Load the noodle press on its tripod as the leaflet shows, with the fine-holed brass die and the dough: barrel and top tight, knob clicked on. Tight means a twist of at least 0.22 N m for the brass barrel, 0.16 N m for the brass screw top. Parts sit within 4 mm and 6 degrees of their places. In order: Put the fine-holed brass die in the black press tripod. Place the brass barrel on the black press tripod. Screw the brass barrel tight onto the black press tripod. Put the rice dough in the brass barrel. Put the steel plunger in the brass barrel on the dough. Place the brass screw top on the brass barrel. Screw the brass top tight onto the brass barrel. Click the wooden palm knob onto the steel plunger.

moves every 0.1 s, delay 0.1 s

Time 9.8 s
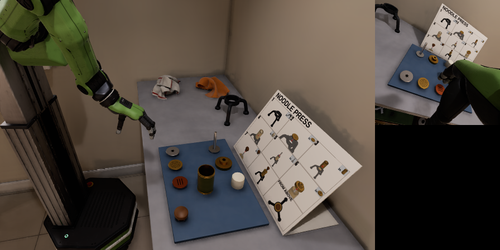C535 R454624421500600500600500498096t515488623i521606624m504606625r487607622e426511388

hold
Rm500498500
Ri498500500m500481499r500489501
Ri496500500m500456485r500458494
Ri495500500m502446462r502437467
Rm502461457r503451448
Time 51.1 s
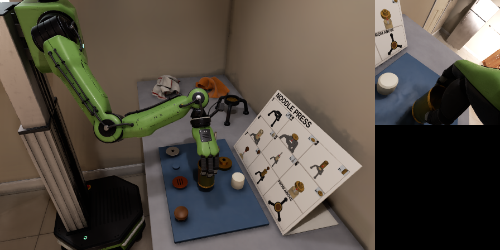C535 R517639397501600500522500403049t516513624i521576626m503577626r487571622e439611408

R508456500499501496500
R508458500499499495500t499522497r500499500
R507465501499498495500
R505477501499498497500
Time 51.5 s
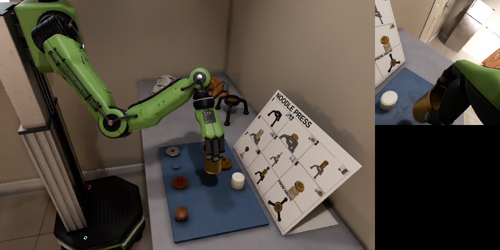C535 R520623397507600499522498402049t515512625i521576625m503577626r487571622e444605407

hold
R500497500
hold
hold
hold
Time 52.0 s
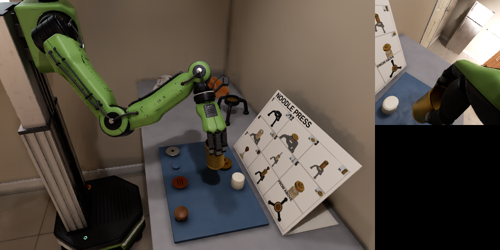C535 R521619397509600499523497403049t515512625i521575625m503577626r487571622e446604406

hold
R499498501
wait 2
R500498501 B500500501
B499500509
B499500525
R500497502500499500500 B498500543
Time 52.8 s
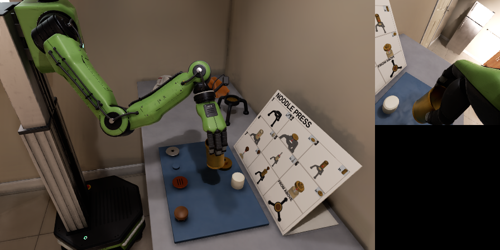C535 R522619398509600499524497403049t515512625i521575625m503577626r487571622e446604407

R500497503 B497500557
R500498503 B496500566
B496500569
B496500566
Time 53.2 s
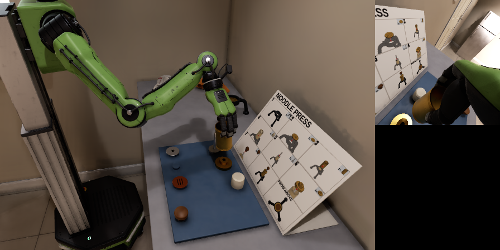C535 R532619423509600500539497408049t515512625i521575625m503577626r487571622e456604420

B496500558
B497500546
B499500530
B500500512
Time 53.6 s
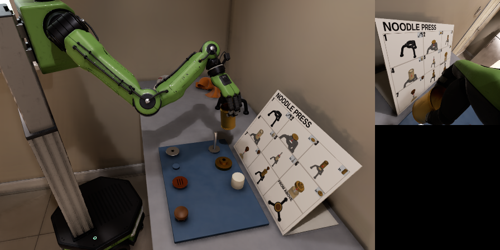C535 R539619452509600502554497416049t515512625i521575625m503577626r487571622e464604436

R499498498
hold
R499498500
hold
